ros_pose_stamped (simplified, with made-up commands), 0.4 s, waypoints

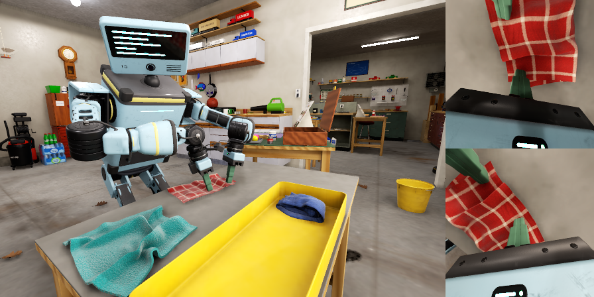R 517 -11 16, 11 24 -96, 90 -44 -1, 0. L 520 101 16, -9 -19 -98, -90 45 -1, 0. Base. Camera 1068 -535 302, -66 73 -18, 74 67 -2
right_pose: {position: {x: 0.5166, y: -0.0107, z: 0.0158}, orientation: {x: -0.842, y: -0.522, z: -0.113, w: 0.074}}
right_gripper: {position: 0.0000}
left_pose: {position: {x: 0.5198, y: 0.1005, z: 0.0155}, orientation: {x: 0.523, y: -0.846, z: 0.059, w: 0.089}}
left_gripper: {position: 0.0000}
base: {forward: 0.0000, left: 0.0000, turn_left: 0.000}

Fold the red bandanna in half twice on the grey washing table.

right_pose: {position: {x: 0.5167, y: -0.0108, z: 0.0128}, orientation: {x: -0.843, y: -0.522, z: -0.112, w: 0.074}}
left_pose: {position: {x: 0.5159, y: 0.1220, z: 0.0115}, orientation: {x: 0.523, y: -0.845, z: 0.055, w: 0.091}}
